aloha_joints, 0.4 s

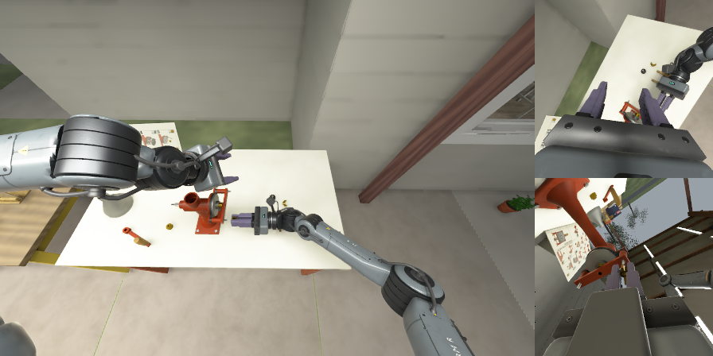R joints 50 16 -89 74 -12 42 -118, 411 180 191, -22 98 0, -92 -21 33, 14. L joints 119 58 -101 135 -67 -14 -76, 480 182 428, 61 -22 -76, -74 -50 -45, 57. Torso joints 552. Base. Camera 227 15 831, 52 12 -85, 22 -98 0
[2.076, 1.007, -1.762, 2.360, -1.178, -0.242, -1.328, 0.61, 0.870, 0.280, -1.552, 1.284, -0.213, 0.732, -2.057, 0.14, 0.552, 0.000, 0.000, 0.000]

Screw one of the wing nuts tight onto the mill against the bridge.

[2.076, 1.007, -1.762, 2.360, -1.178, -0.242, -1.328, 0.61, 0.869, 0.276, -1.551, 1.283, -0.213, 0.728, -2.056, 0.00, 0.552, 0.000, 0.000, 0.000]
